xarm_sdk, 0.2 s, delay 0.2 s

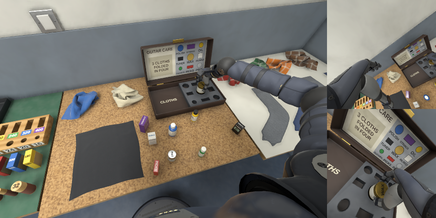R 619 -407 78, 0 0 -100, 100 -4 0, 40, tips 16 17 124, 24 71 125, 6 72 125, -10 43 56, -22 42 51. L 500 -96 558, 0 0 -100, -100 0 0, 96, tips 15 12 123, 21 -106 124, 4 -106 125, -13 -107 122, -28 -104 102. Base. Head -18 52. Camera 122 -24 625, 59 -19 -79, -31 -95 0
right.set_servo_cartesian([619.2, -407.4, 77.8, -179.9, 0.0, 88.0])
right.set_gripper_position(356)
right.move_thumb(15.5, 16.6, 124.3)
right.move_index(24.3, 71.4, 125.5)
right.move_middle(5.7, 72.3, 124.9)
right.move_ring(-10.1, 42.6, 55.7)
right.move_little(-21.9, 41.6, 50.7)
left.set_servo_cartesian([500.1, -96.1, 557.6, 180.0, 0.0, -89.9])
left.set_gripper_position(850)
left.move_thumb(15.0, 12.0, 123.1)
left.move_index(21.1, -105.6, 124.2)
left.move_middle(4.0, -106.2, 125.3)
left.move_ring(-12.6, -106.9, 121.5)
left.move_little(-28.2, -104.4, 102.2)
base.move(0.0, 0.0, 0.0)
head.move(-17.9, 52.0)

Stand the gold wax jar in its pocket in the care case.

right.set_servo_cartesian([618.6, -407.1, 73.5, -179.9, 0.0, 88.0])
right.set_gripper_position(224)
right.move_thumb(17.6, 46.6, 117.3)
right.move_index(21.4, 55.4, 121.5)
right.move_middle(5.5, 58.8, 120.5)
right.move_ring(-10.6, 42.1, 56.1)
right.move_little(-21.5, 41.3, 51.0)
left.set_servo_cartesian([499.8, -96.1, 557.7, 180.0, 0.0, -89.9])
head.move(-17.8, 52.0)
